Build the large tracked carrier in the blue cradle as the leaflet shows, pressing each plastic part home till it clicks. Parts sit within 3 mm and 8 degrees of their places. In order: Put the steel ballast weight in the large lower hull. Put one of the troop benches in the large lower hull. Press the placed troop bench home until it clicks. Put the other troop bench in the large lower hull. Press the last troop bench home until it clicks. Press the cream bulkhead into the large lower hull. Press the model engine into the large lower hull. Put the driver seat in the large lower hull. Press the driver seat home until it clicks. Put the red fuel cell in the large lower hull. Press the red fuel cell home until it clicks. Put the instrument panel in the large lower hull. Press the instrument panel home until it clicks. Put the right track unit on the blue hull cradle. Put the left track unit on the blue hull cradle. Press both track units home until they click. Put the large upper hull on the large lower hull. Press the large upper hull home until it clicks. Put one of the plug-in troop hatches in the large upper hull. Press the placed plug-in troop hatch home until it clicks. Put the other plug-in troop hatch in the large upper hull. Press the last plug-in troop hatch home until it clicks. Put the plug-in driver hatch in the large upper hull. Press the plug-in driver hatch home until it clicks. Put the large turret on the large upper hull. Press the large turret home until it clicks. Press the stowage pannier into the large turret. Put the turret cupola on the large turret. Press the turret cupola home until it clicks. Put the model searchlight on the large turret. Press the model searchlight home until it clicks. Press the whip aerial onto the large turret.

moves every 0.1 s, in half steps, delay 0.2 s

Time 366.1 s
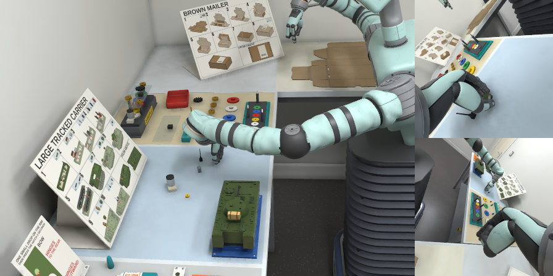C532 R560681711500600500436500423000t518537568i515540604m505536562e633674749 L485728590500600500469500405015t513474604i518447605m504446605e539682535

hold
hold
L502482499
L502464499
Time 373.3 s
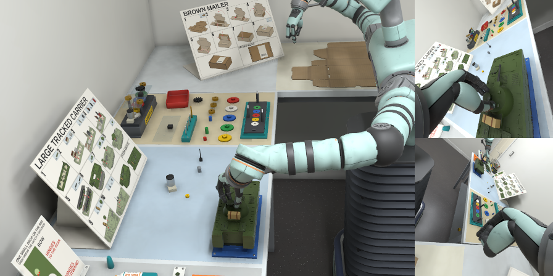C532 R560681711500600500436500423000t518537568i515540604m505536562e633674749 L496705507499600501559501419024t513479605i518443605m504442605e580657488

hold
Li500499500
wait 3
L503484501
L503472501
L503466501
L502468499
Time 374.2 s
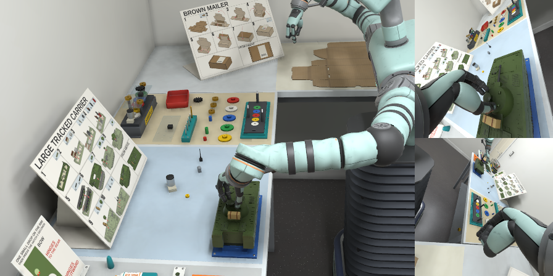C532 R560681711500600500436500423000t518537568i515540604m505536562e633674749 L496704507499600501559501419027t513481605i518441605m504441605e580657488

L502480499
hold
hold
hold
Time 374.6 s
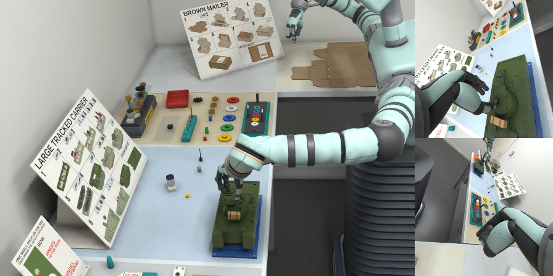C532 R560681711500600500436500423000t518537568i515540604m505536562e633674749 L496699507499600501559501419027t513481605i518441605m504441605e580656488

Lt504498500i500497500m500499500
Lt524487497i501480500m499490502
Lt540470487i503461493m499465501
Lt539455473i504452484m500449493
Lt518448464i503462480m500448482
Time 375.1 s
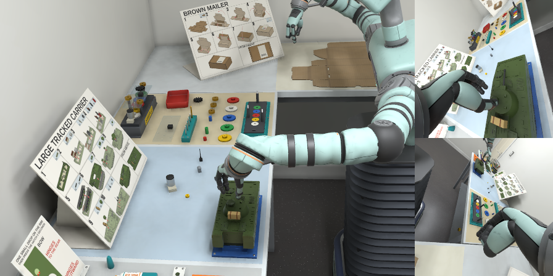C532 R560681711500600500436500423000t518537568i515540604m505536562e633674749 L496699507499600501559501419030t527475604i518429606m503435607e580656488

Lt495456467m501467483
Lt487474480i501491492
Lt492491493i499500500m500497498
Lt497504504i495518514m499519511
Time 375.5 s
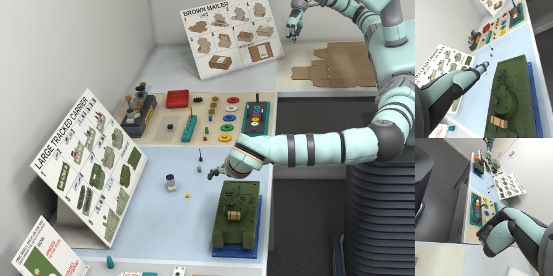C532 R560681711500600500436500423000t518537568i515540604m505536562e633674749 L496699507499600501559501419025t555419566i522385587m503378592e580656488

Lt495518510i492546522m499558512
Lt486529511i494567516m501580483
Lt476537503i498558505m502564461
Lt475533496i500535498m502530461
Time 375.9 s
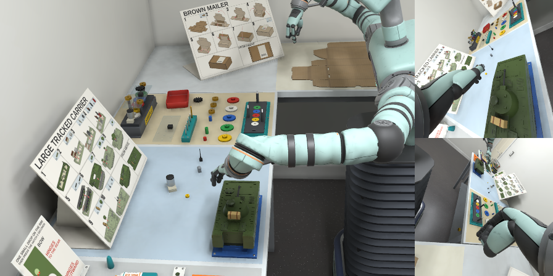C532 R560681711500600500436500423000t518537568i515540604m505536562e633674749 L496699507499600501559501419000t546424571i515412604m503416606e580656488

Lt482522494i501513497
Lt492510497i500504499m501501493
hold
L500502500t498502499i500501500
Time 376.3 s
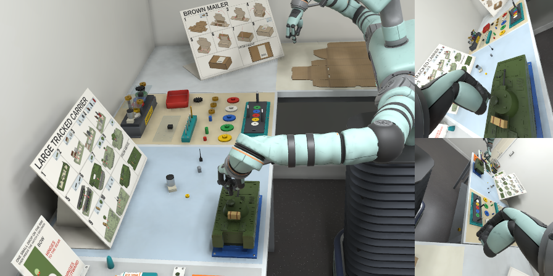C532 R560681711500600500436500423000t518537568i515540604m505536562e633674749 L496699507499600501559501419000t520460569i514458605m505463564e580656488

L495512499499500498500t499501499
L493516497t499501499
L496512498t499501499
L502508499i500501500
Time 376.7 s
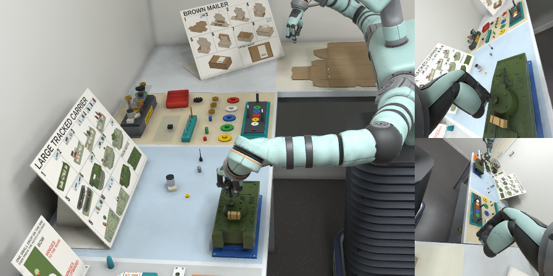C532 R560681711500600500436500423000t518537568i515540604m505536562e633674749 L495701506500600501559501419000t518462568i514459605m506463562e579657489

L504508500
L504510500
L503516501
L502520499
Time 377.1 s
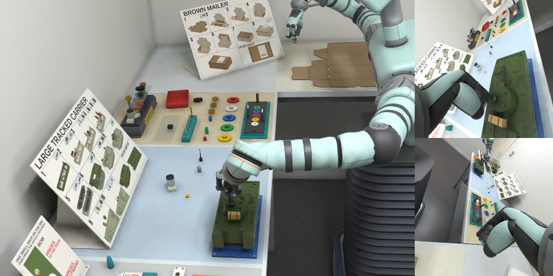C532 R561681711500600500436500423000t518537568i515540604m505536562e633674749 L494703506499600501559501419000t518463567i514459605m506463562e579658489

L502524496
L504526495
L504526495498502497500
hold
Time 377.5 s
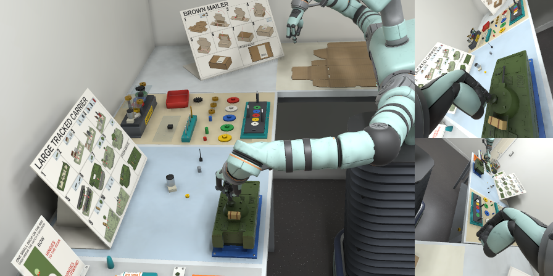C532 R561681712500600500436500423000t518537568i515540604m505536562e633674749 L494703507499600501559502419000t518463567i515461604m506463562e578658489

Li499497501
hold
Li499496501
Li499495502
L506518494
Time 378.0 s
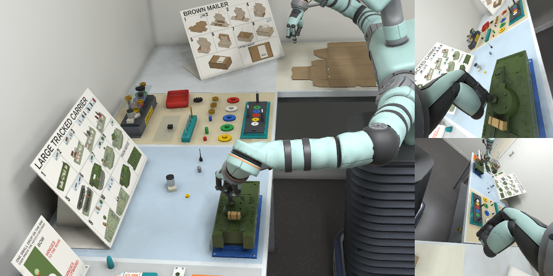C532 R561681712500600500436500423000t518537568i515540604m505536562e633674749 L494703507499600501559501419000t518463567i515462604m506463562e578659489

L506506494
L504496495
L502488496
L503482498
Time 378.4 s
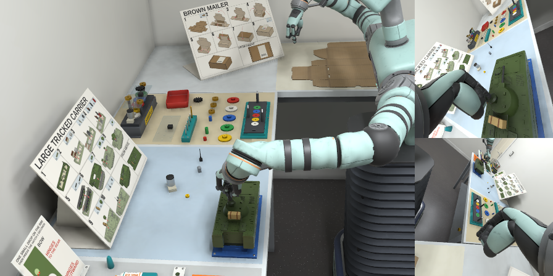C532 R560681711500600500436500423000t518537568i515540604m505536562e633674749 L494703507500600500558500419000t518463567i514459605m506463562e578659489

L504476500i500501500
L504478502
Li500502499
hold
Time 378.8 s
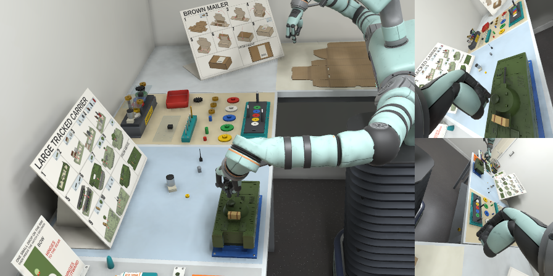C532 R560681711500600500436500423000t518537568i515540604m505536562e633674749 L494699506500600500558500419000t518463567i514458605m506463562e578657489

L502498499
hold
Li500499501
hold
hold
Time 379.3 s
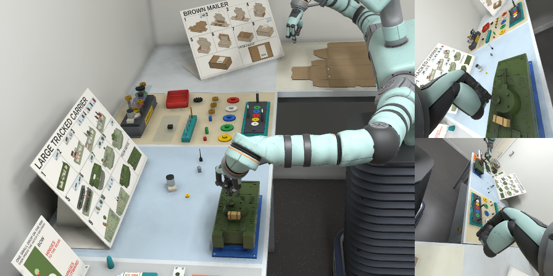C532 R560681711500600500436500423000t518537568i515540604m505536562e633674749 L494699506500600500558500419000t517463567i515462604m506463562e578657489

L503508498
L505518497i500499500
L505516497
L503510498
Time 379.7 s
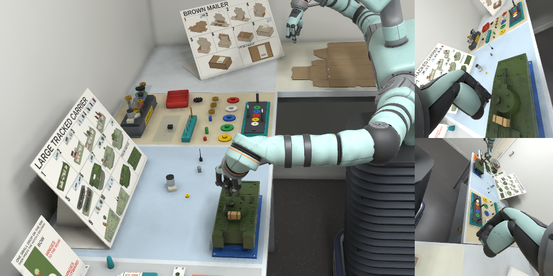C532 R560681711500600500436500423000t518537568i515540604m505536562e633674749 L494699506500600500558500419000t517463567i515461604m506463562e578657489

L503510501
L503512501
L503514501i499496502
L502520499i499496502
